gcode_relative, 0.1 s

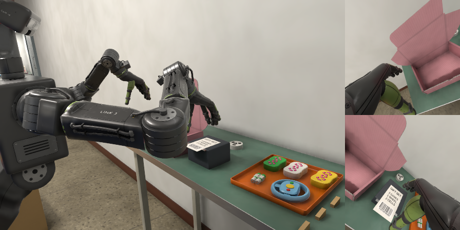R 509 -286 154, 0 0 -100, 100 0 0, 96, tips 15 -12 123, 21 106 124, 4 106 125, -13 107 122, -28 104 102. L 504 94 206, 0 0 -100, -100 0 0, 96, tips 15 12 123, 21 -106 124, 4 -106 125, -13 -107 122, -28 -104 102. Base. Camera -112 -905 435, 61 75 -26, 76 -64 -8

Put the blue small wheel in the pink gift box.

M100 (base) 2.9 -3.1 -0.2
